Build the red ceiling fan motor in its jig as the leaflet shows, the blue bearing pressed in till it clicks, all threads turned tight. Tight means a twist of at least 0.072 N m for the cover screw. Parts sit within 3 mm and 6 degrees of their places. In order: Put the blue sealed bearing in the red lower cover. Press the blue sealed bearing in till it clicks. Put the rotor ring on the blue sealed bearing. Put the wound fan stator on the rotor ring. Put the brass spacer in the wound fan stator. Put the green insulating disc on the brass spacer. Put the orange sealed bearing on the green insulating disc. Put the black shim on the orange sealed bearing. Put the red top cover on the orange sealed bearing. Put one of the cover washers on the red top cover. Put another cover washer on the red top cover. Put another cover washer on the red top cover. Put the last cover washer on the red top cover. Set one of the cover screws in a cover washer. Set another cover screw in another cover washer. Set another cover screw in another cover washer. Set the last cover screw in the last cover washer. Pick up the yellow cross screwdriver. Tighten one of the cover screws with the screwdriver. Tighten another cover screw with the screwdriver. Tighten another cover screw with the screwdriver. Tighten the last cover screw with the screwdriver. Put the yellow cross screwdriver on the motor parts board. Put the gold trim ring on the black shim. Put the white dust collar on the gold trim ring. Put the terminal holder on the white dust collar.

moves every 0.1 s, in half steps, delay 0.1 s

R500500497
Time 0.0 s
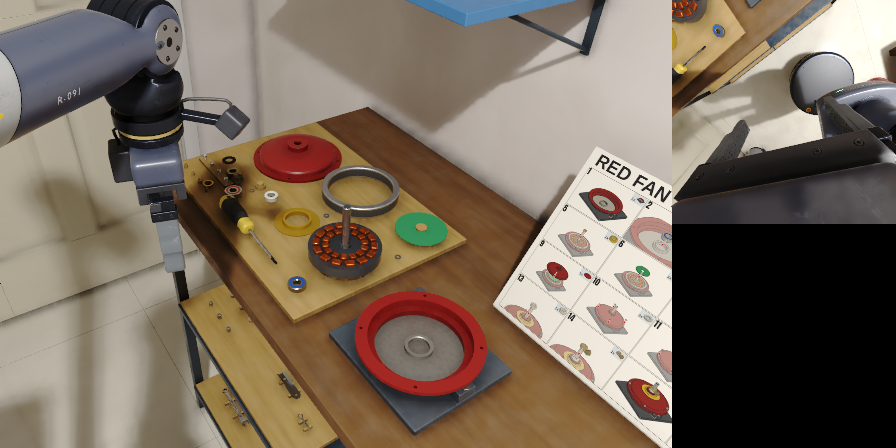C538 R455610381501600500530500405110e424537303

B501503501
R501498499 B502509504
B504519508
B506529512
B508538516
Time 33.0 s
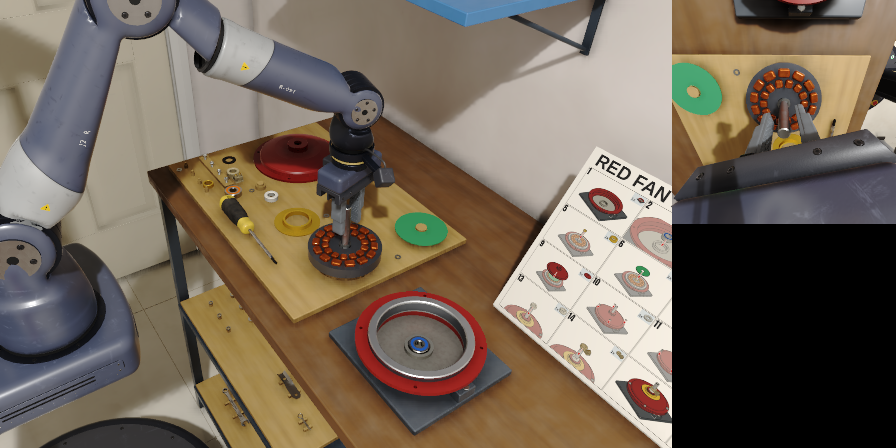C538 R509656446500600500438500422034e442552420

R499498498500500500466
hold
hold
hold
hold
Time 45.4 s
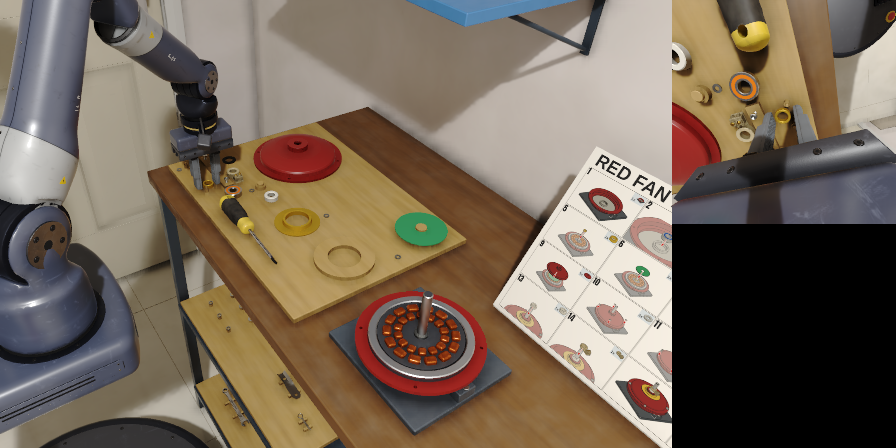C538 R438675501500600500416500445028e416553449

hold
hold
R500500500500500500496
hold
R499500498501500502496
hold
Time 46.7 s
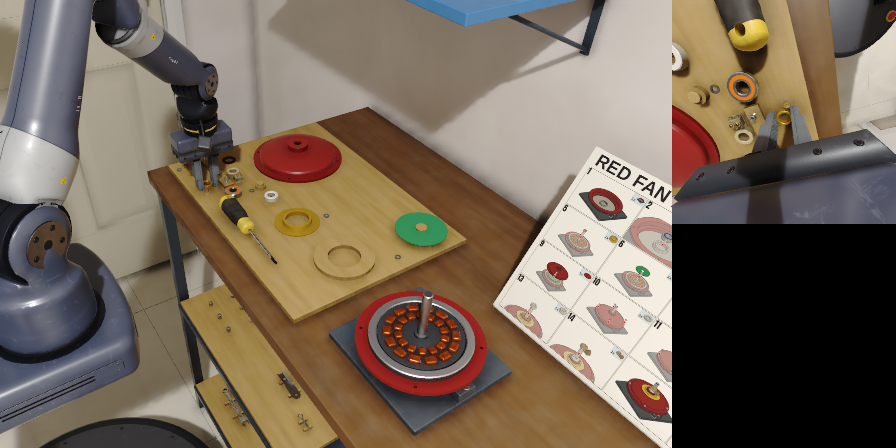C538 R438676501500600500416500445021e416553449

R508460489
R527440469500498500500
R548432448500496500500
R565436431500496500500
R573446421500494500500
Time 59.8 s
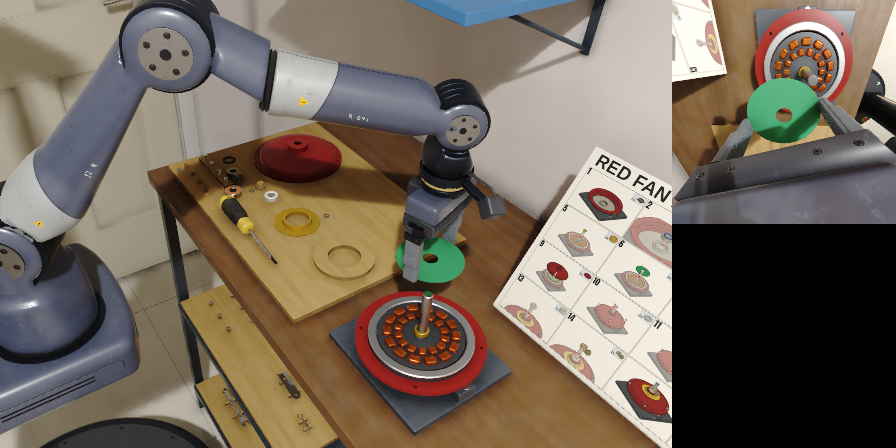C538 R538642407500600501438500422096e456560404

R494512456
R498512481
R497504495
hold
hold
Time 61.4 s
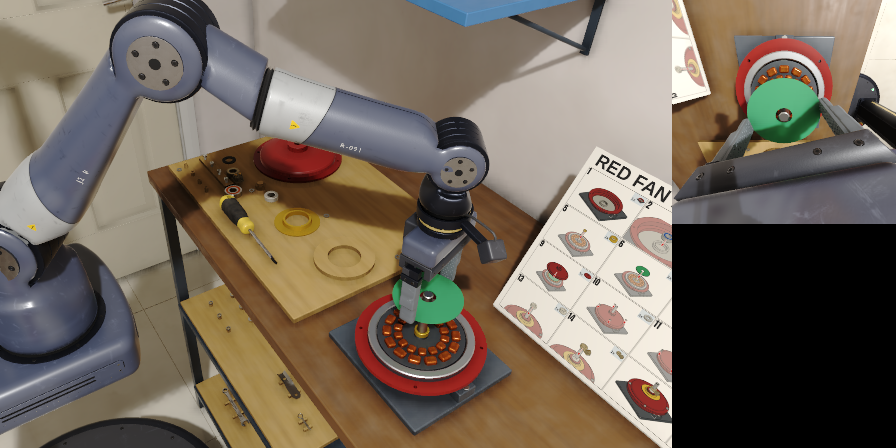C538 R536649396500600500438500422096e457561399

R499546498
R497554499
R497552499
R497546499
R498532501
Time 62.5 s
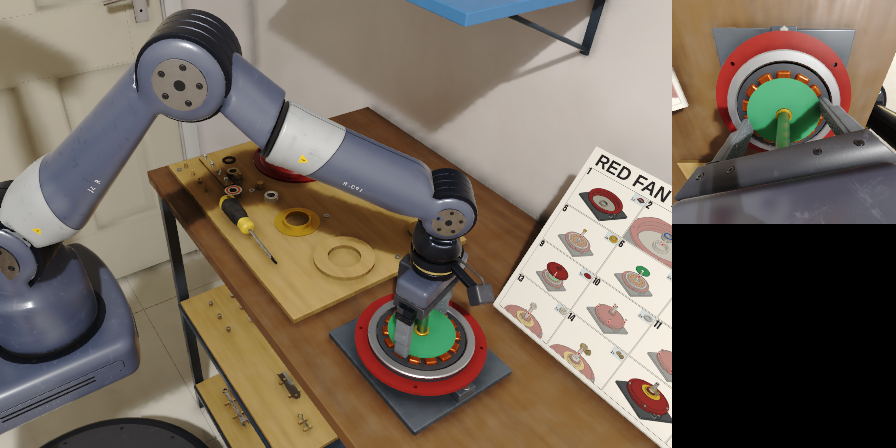C538 R536665396500600500438500422096e462566399

hold
hold
hold
hold
R498478501
R498454501
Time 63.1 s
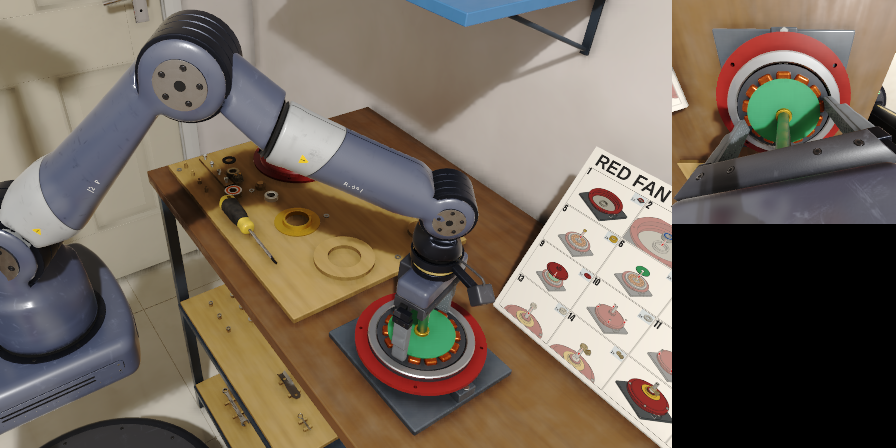C538 R536665395499600500438500422110e462566399

R498428501
R498416501
R495416504
R488426512
R465440539
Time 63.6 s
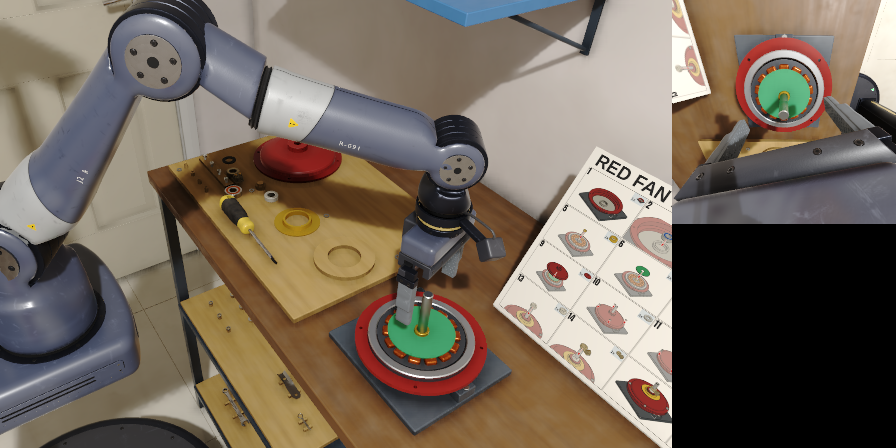C538 R536645396500600500438500422110e456560399

R441452566500498500497
R424464587
R419474594500498500497
R417482595
R417486595500496500497
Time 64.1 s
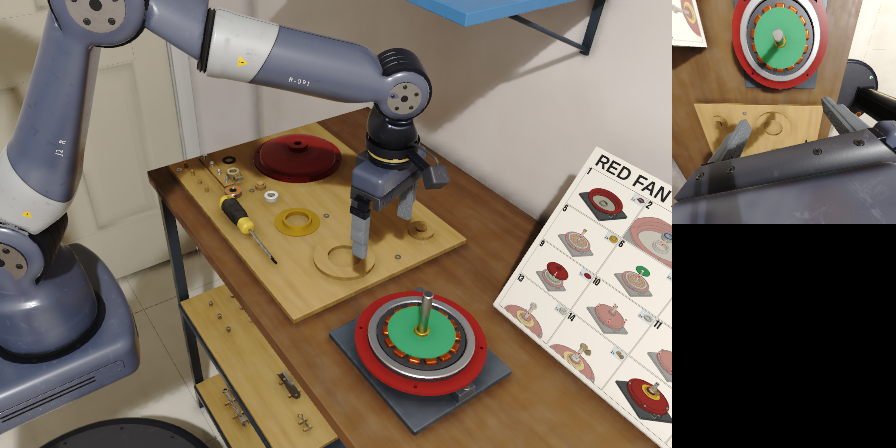C538 R518635417500600500439500421104e441549406

R413492597
R415496596501496502497
R416502598501496502500
R418506597503496501497
R417510595503494501500
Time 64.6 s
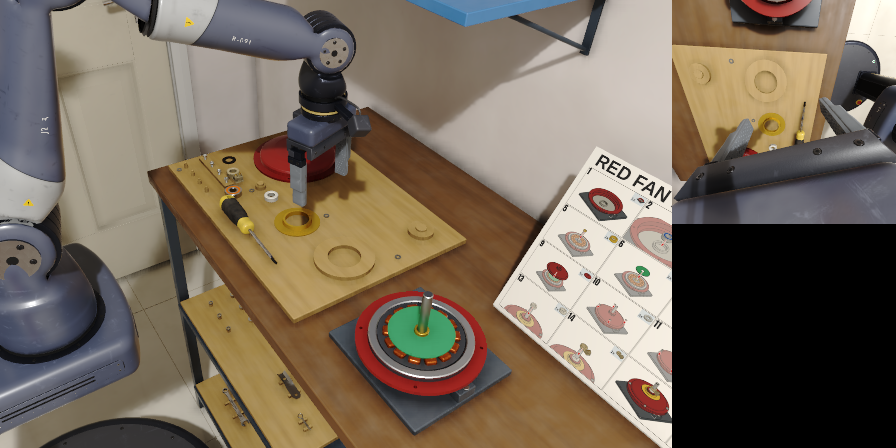C538 R493634447500600500442500419095e422542414

R419514594501494502497
R420518596
R419526594500496500497
R419534594
R423542590503496501497
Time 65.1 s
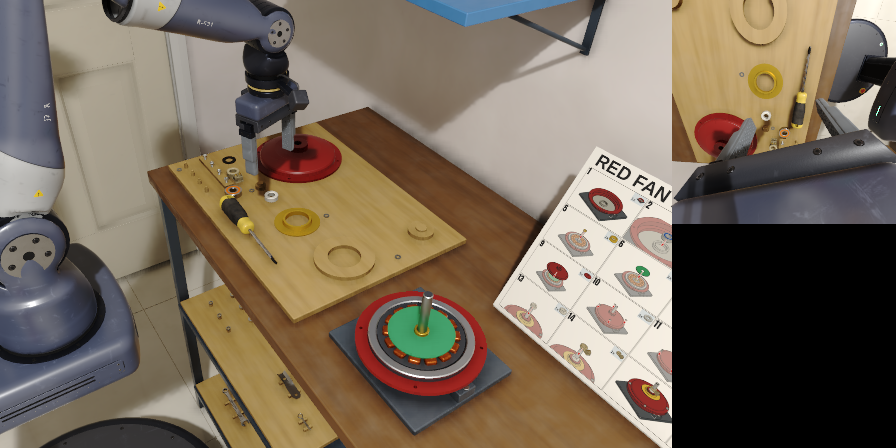C538 R471640473501600499445500416089e416542422

R428554586
R432568579501498502497
R443584567
R456592552501498502497
R476578529
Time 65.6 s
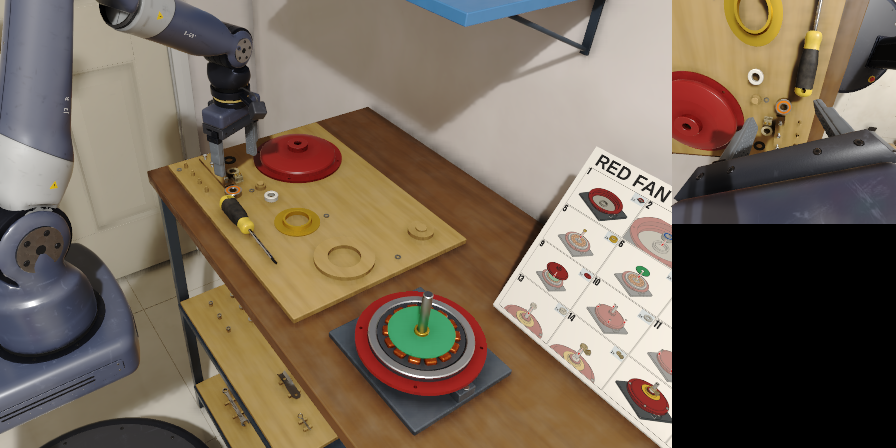C538 R455657492500600499447499415080e418546434

R492556511502500499497
R498530501
R499508498502500499497
hold
R502498499501500502497
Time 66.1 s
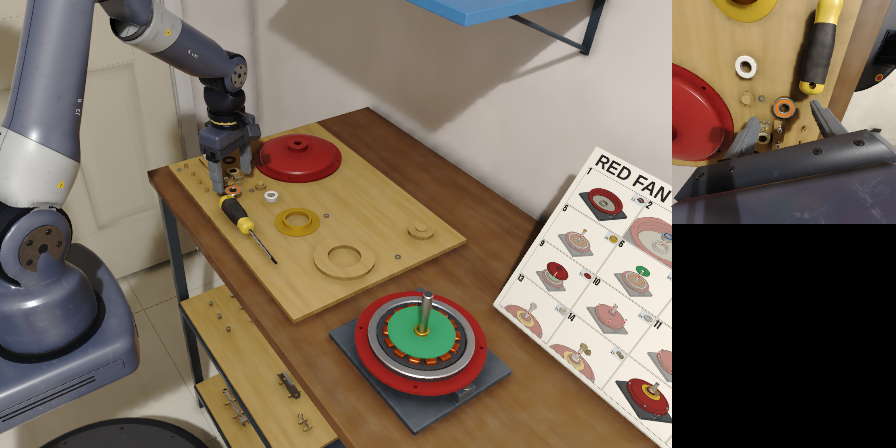C538 R453668494500600500447500415074e420551442

hold
R501498497500500500497
hold
R499500498500500500497
hold
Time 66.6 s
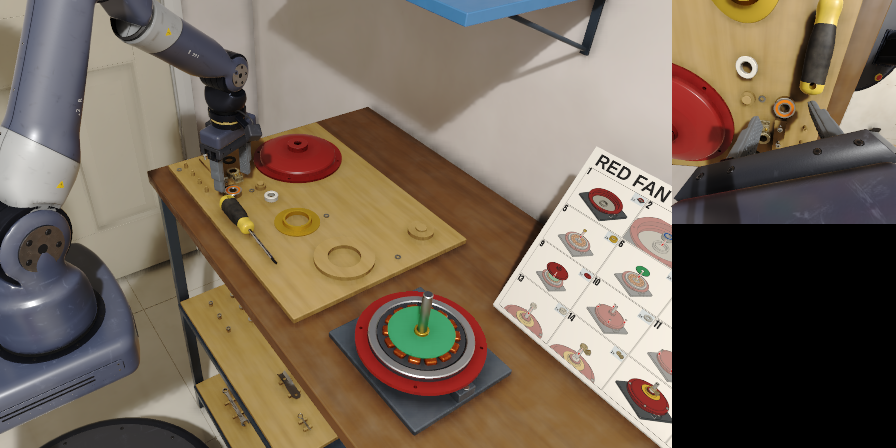C538 R453668494500600500447500415065e421551442

R499498498500500500497
hold
R501498497500500500497
R501506497
R499522498500500500497
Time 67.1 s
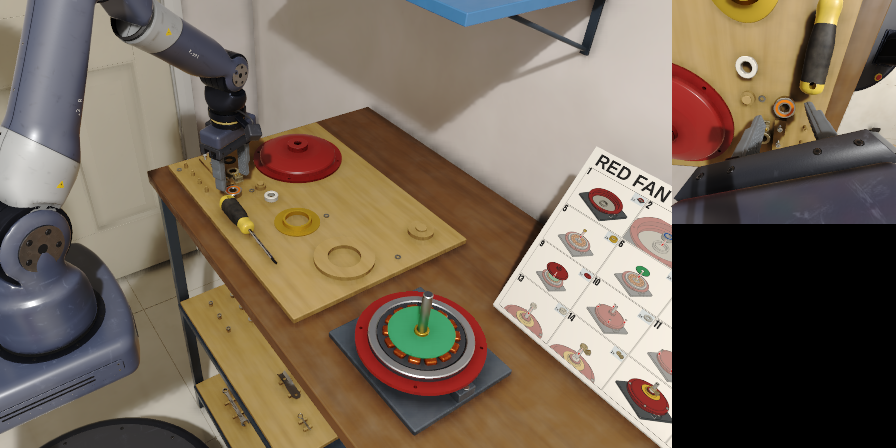C538 R453668494500600500447500415059e421551442

R496532497
R498530496502500499497
R499522498502500499500
R499512498500500500497
hold
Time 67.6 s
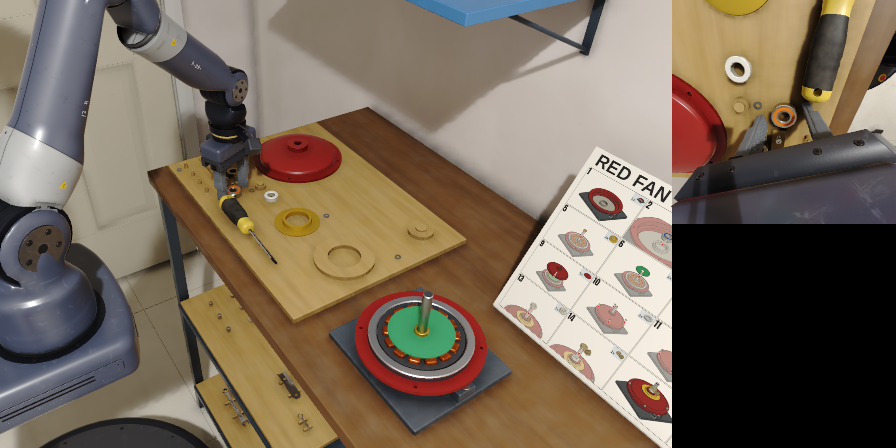C538 R452675494500600500447500415050e423554446

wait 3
R501498497
hold
hold
R501500497500500500460
R501500497500500500460
R501498497500500500460
R499498498500500500460
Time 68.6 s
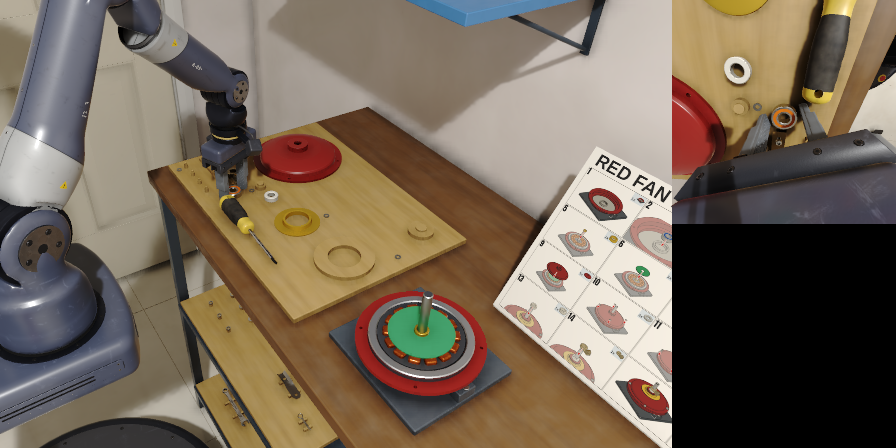C538 R453675494500600500447500415036e423554446

hold
hold
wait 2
R501476497
R504452494
R513422485
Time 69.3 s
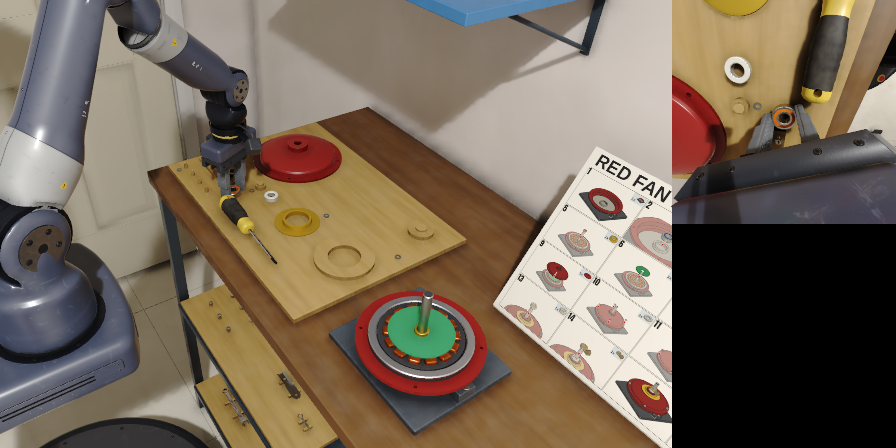C538 R453672494500600500447500415033e421552443

R524400471500502500500
R539396452
R553408435500502500500
R567428422500502500500
R574444414500504500500
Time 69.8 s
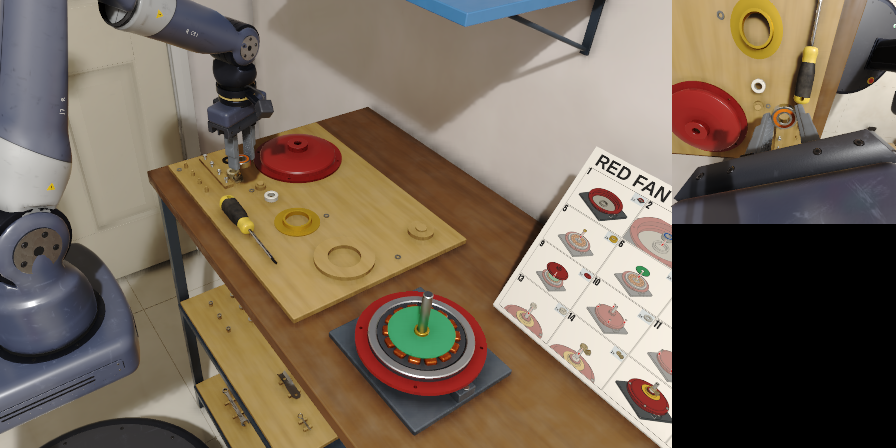C538 R461649484500600500446500416033e417544429

R578458409
R579468407499504498500
R582476403499504498500
R582484403498504501500
R584492402498504501500
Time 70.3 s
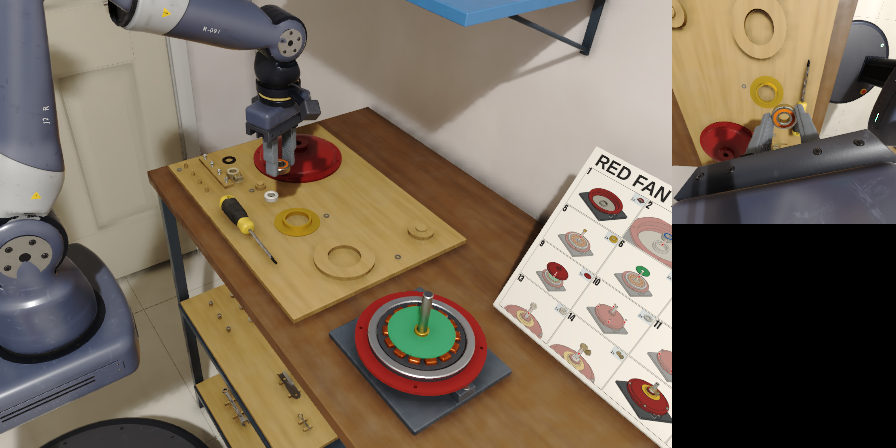C538 R482638460500600501443501418033e419542417

R586496401499504498500
R583500400499504498500
R583504400499504498500
R584508402499504498500
R584510402499504498500
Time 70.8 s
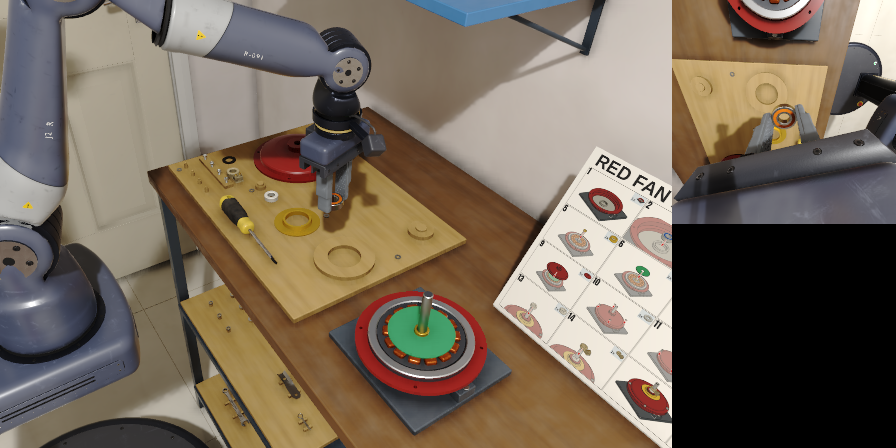C538 R505637433500600501440500420033e430545411

R584512402
R584516402498502501500
R579518407
R575518411499502498500
R558514430
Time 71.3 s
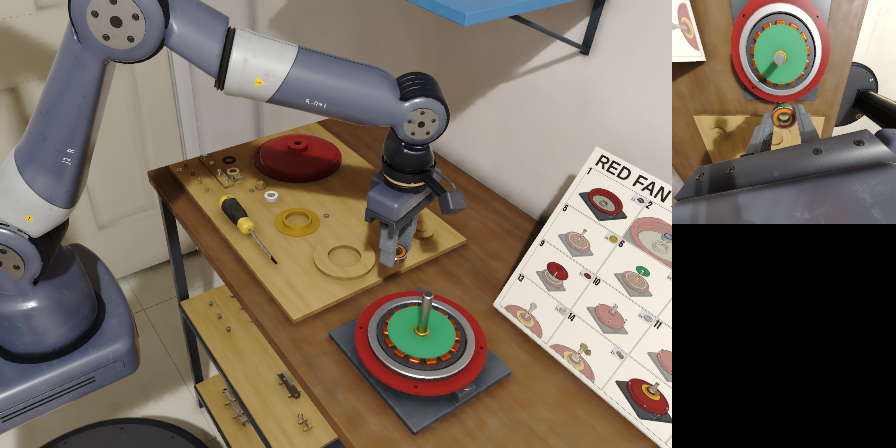C538 R529641404499600500438500421033e451556401

R538510455
R517504481
R504500494
hold
hold
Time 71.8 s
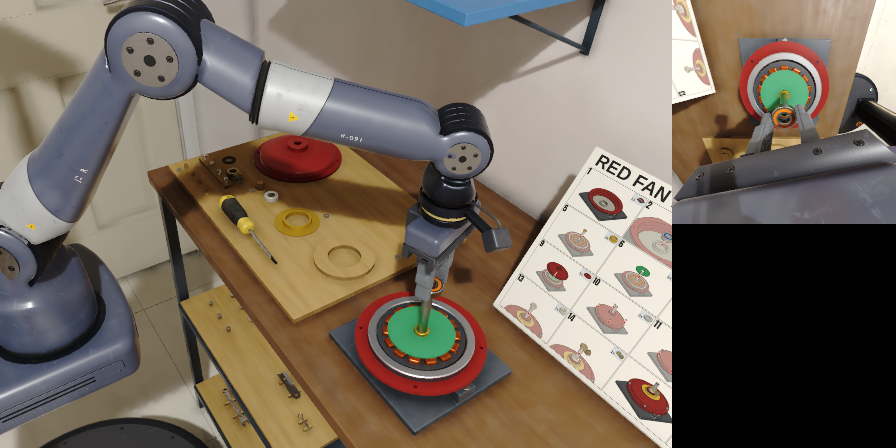C538 R536643395500600500438500422033e455560399

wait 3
R496500502
hold
R498498501
hold
hold
R500508500
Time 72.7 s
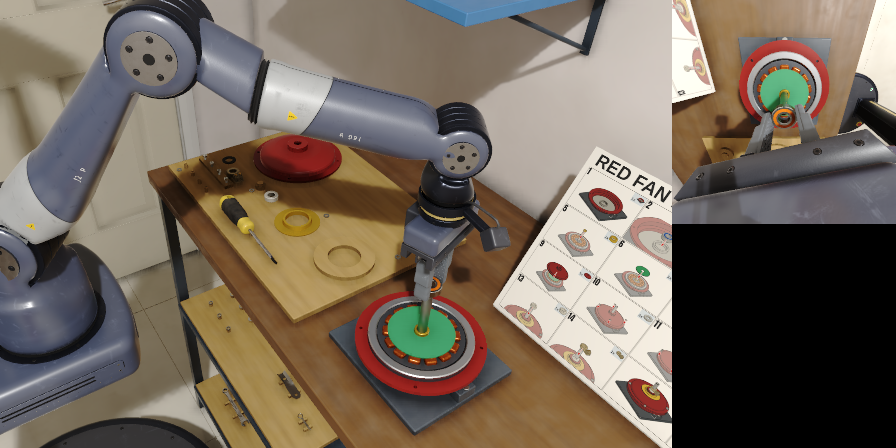C538 R536643396500600500438500422033e455560399

R500520500
R497528499
R497528499
R498532501
R497542499
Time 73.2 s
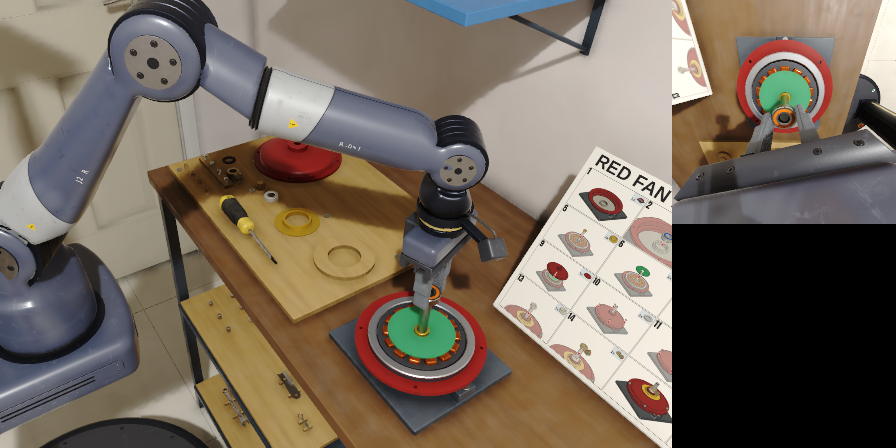C538 R537647396501600500438500422033e456561399

R497538499
hold
hold
hold
R498528501
R497540499
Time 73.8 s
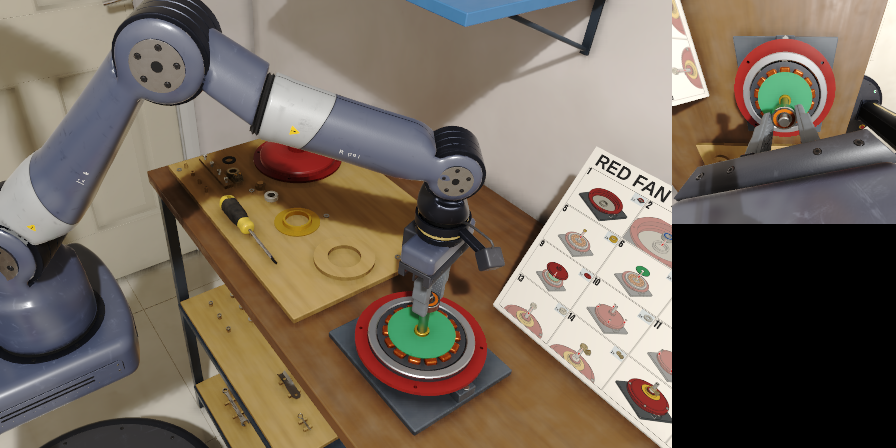C538 R537651396501600500438501422033e458562399

R497550499
R497552499
R497554499
R496554500
R496550500
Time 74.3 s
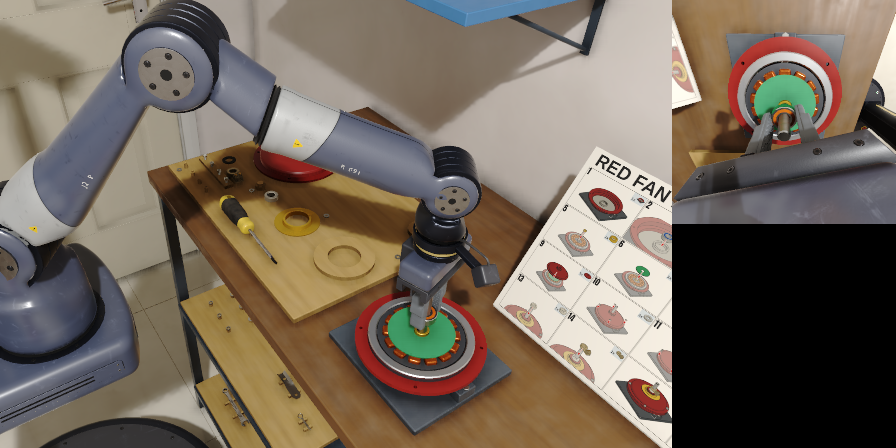C538 R537659396501600500438501422033e460564399

R496546500
R497536499
hold
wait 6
R498510501
R498502501
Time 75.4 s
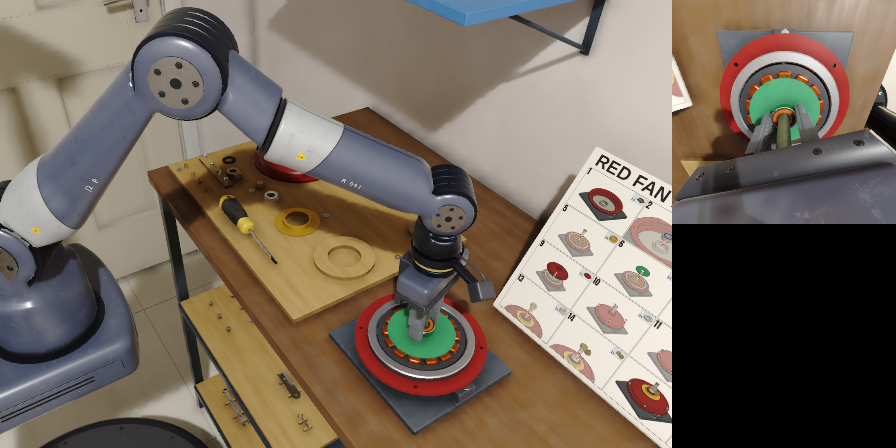C538 R537664396501600500438501422033e462566399

R498500501
hold
hold
R497500499500500500510
hold
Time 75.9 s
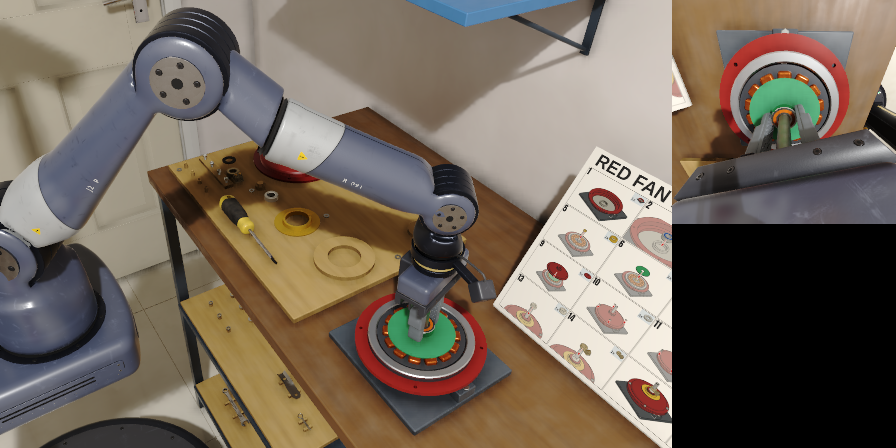C538 R537664396500600500438500422033e462566399

hold
hold
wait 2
R498478501
R498456501
R498434501
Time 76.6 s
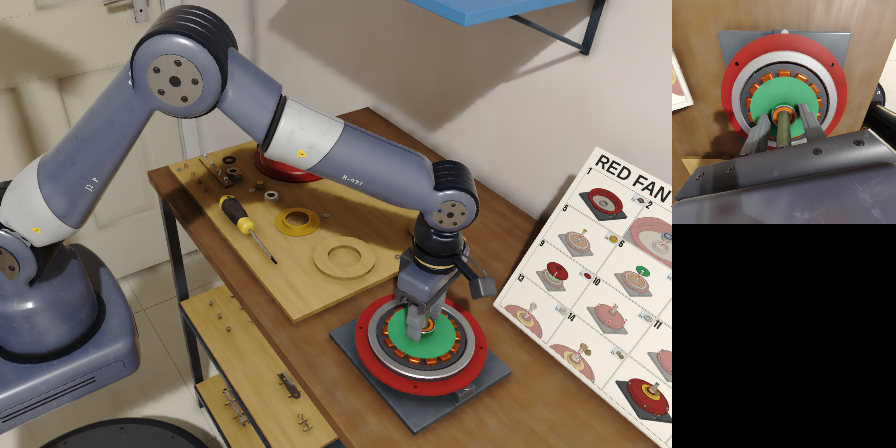C538 R536661396500600500438500422043e461565399

R500422500
R496428502
R491444509
R474466534500498500500
R456482561500496500500
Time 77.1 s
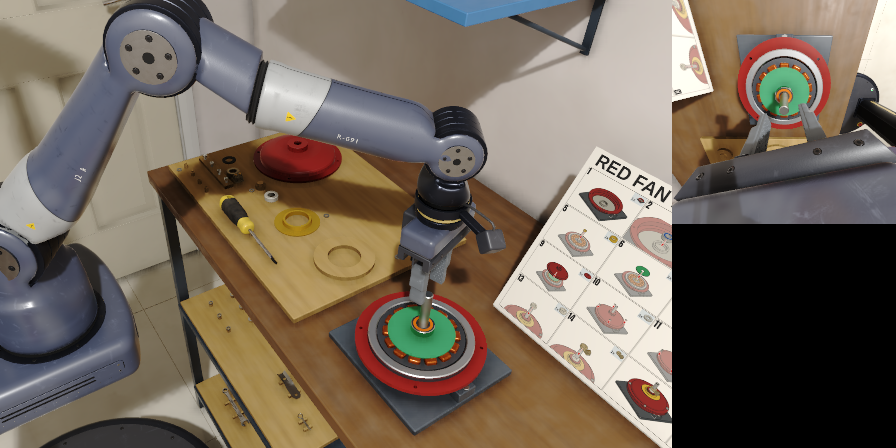C538 R534643399500600500438500422043e453558401

R440494584500494500500
R431502597500492500500
R429506601501490502500
R429508598501488502500
R429512598500486500500
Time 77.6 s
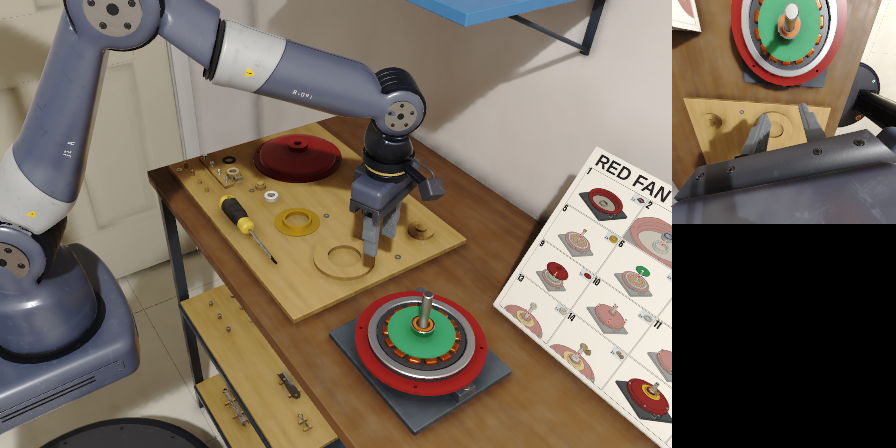C538 R517644424500600500445500417043e441550410

R429514601502484499500
R429514598503482501500
R429516598501480502500
R429516598500478500500
R429516598500478500500
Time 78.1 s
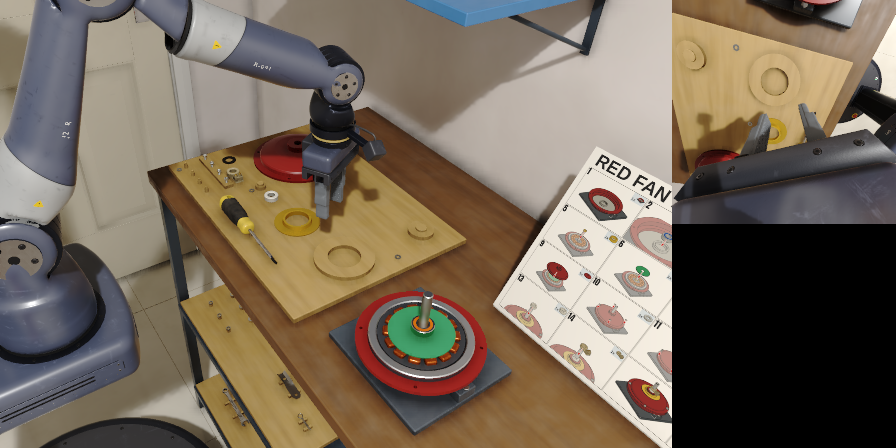C538 R499648449500600500459500409043e433547418

R431518597501478502500
R431520597503478501500
R429520598503478501500
R429520598500480500500
R431522597500482500500
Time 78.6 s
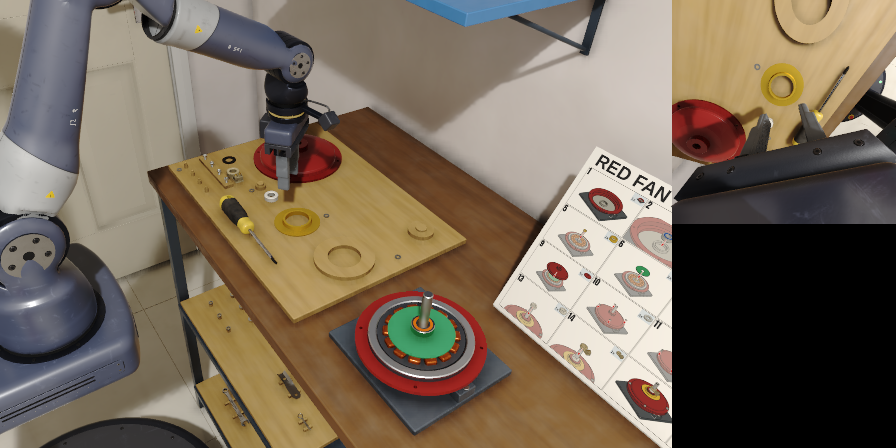C538 R480653477500600500479500402043e428548429

R433522596503482501500
R433522596503484501500
R433524596501488502500
R433528596500490500500
R432530595502490499500
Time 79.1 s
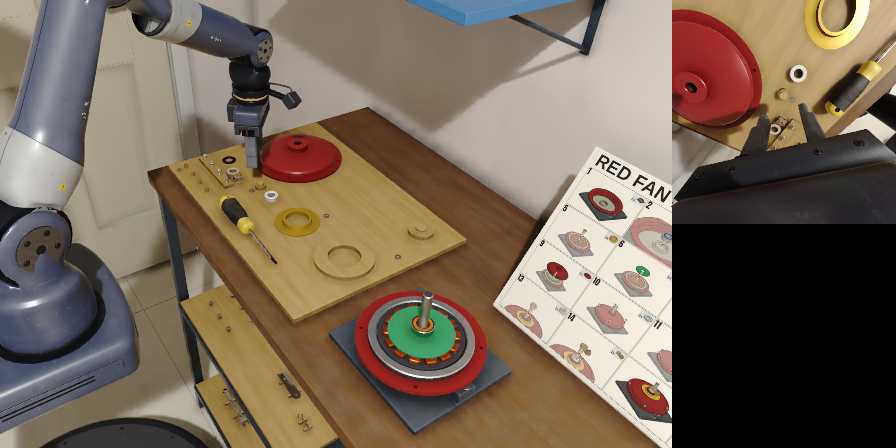C538 R462660504500600499493499400043e424553444

R435532591503492501500
R440534584501494502500
R458532560
R474526534
R489514514
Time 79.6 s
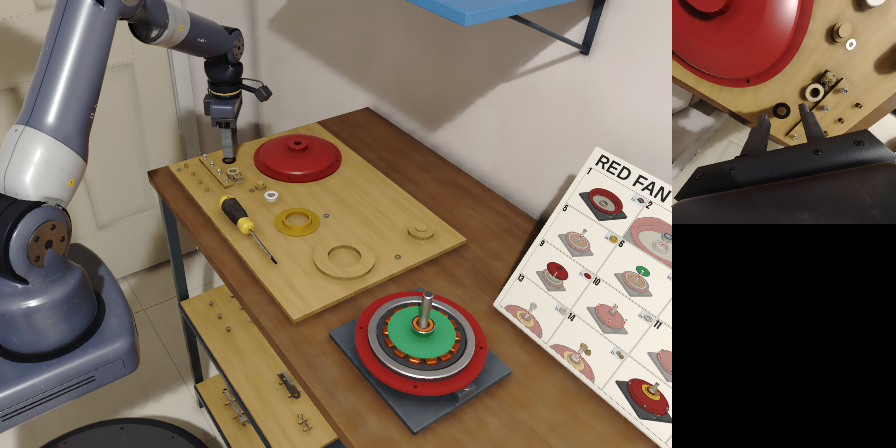C538 R447669526500600499498499400043e420563460

hold
hold
hold
hold
hold
R502496495
